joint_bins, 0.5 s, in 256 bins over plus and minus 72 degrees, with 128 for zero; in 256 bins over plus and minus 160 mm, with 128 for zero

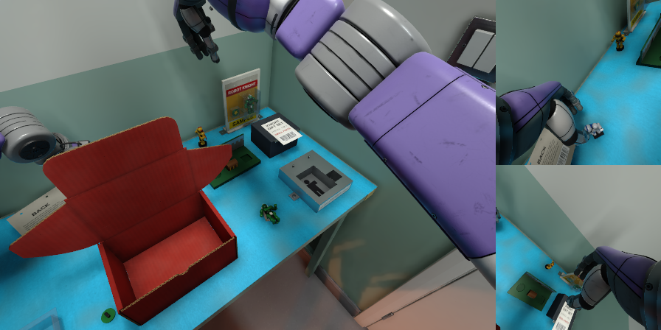R joints 110 -4 -51 45 40 -91 4, 660 1 353, -2 -32 -95, 89 43 -17, 43, tips 15 18 125, 24 76 126, 7 75 126, -10 40 66. L joints 116 53 -121 89 70 -43 52, 564 295 101, -16 -1 -99, -99 -5 16, 42, tips 15 -18 124, 24 -75 126, 7 -75 125, -10 -40 66. Torso joints 469. Base. Head -8 47. Camera 147 -11 557, 68 -10 -73, -14 -99 0

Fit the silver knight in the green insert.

128 128 128 128 128 128 128 114 128 128 128 128 128 128 128 128 128 128 128 128 121 125 124 125 120 136 137 112 128 128 128 128 128 128 128 128 128 128 128 128 127 128 128 128 128 128
